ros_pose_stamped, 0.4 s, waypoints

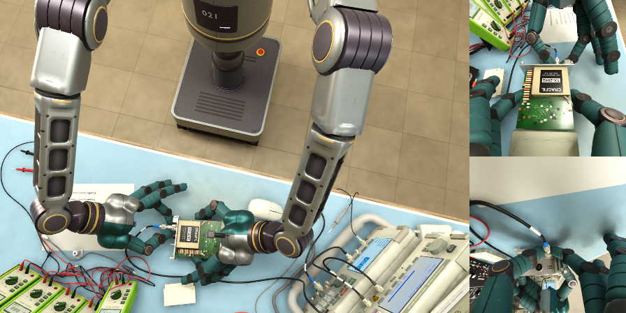R 882 12 933, -7 63 -77, -100 -8 3, 11, tips 0 -22 231, 37 139 224, 0 18 234, -37 131 230. L 889 126 939, 18 -69 -70, -98 -19 -6, 98, tips 0 64 232, 37 -125 232, 0 -63 234, -37 -131 229. Camera 851 213 1970, -23 -4 -97, -23 97 1
right_pose: {position: {x: 0.8822, y: 0.0123, z: 0.9330}, orientation: {x: -0.688, y: 0.642, z: 0.258, w: 0.221}}
right_gripper: {position: 0.0111}
right_thumb: {thumb_x: 0.0000, thumb_y: -0.0216, thumb_z: 0.2306}
right_index: {index_x: 0.0368, index_y: 0.1391, index_z: 0.2243}
right_middle: {middle_x: 0.0000, middle_y: 0.0178, middle_z: 0.2337}
right_ring: {ring_x: -0.0368, ring_y: 0.1308, ring_z: 0.2297}
left_pose: {position: {x: 0.8892, y: 0.1261, z: 0.9392}, orientation: {x: 0.704, y: -0.597, z: 0.314, w: 0.222}}
left_gripper: {position: 0.0985}
left_thumb: {thumb_x: 0.0000, thumb_y: 0.0638, thumb_z: 0.2315}
left_index: {index_x: 0.0368, index_y: -0.1254, index_z: 0.2318}
left_middle: {middle_x: 0.0000, middle_y: -0.0630, middle_z: 0.2341}
left_ring: {ring_x: -0.0368, ring_y: -0.1308, ring_z: 0.2294}

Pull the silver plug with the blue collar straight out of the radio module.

right_pose: {position: {x: 0.8838, y: 0.0047, z: 0.9321}, orientation: {x: -0.687, y: 0.641, z: 0.255, w: 0.229}}
right_gripper: {position: 0.0009}
right_thumb: {thumb_x: 0.0000, thumb_y: 0.0085, thumb_z: 0.2155}
right_index: {index_x: 0.0369, index_y: 0.1283, index_z: 0.2301}
right_middle: {middle_x: 0.0000, middle_y: -0.0301, middle_z: 0.2058}
right_ring: {ring_x: -0.0369, ring_y: 0.1246, ring_z: 0.2317}
left_pose: {position: {x: 0.8899, y: 0.1275, z: 0.9395}, orientation: {x: 0.706, y: -0.595, z: 0.314, w: 0.222}}
left_gripper: {position: 0.0838}
left_thumb: {thumb_x: 0.0000, thumb_y: 0.0235, thumb_z: 0.2227}
left_index: {index_x: 0.0369, index_y: -0.1245, index_z: 0.2323}
left_middle: {middle_x: 0.0000, middle_y: -0.0051, middle_z: 0.2181}
left_ring: {ring_x: -0.0369, ring_y: -0.1247, ring_z: 0.2325}
